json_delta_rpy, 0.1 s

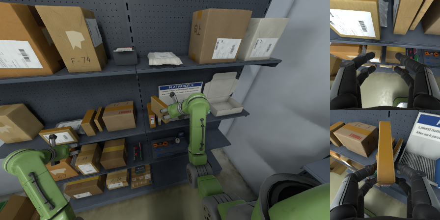R 618 -146 1245, 71 34 -62, 45 -89 1, 27, tips 18 -20 147, 18 23 147, -18 22 146, -18 -21 146. L 594 410 1094, 68 3 -73, 4 -100 0, 45, tips 18 30 147, 18 -31 147, -18 -31 147, -18 31 147. Base. Head -14 37. Camera 119 -20 1650, 77 -19 -60, -24 -97 0

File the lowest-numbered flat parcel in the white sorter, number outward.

{"right": {"position": {"x": 13.4, "y": -13.6, "z": -5.4}, "rotation": {"roll": -0.5, "pitch": 0.5, "yaw": -3.9}, "grip": 0.09}}
